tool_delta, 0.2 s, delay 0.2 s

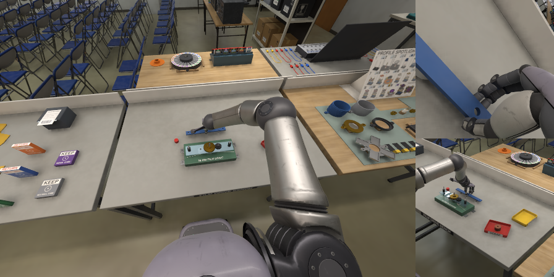R -12 625 496, 0 100 0, -15 0 99, 19, tips 13 21 105, 20 53 105, 6 53 105, -8 34 49. Base. Head -8 55. Camera 1450, 0 82 57, 100 0 0

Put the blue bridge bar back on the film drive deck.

R500492440500500500485t501513497i499493498m499494498r500501498 E500499
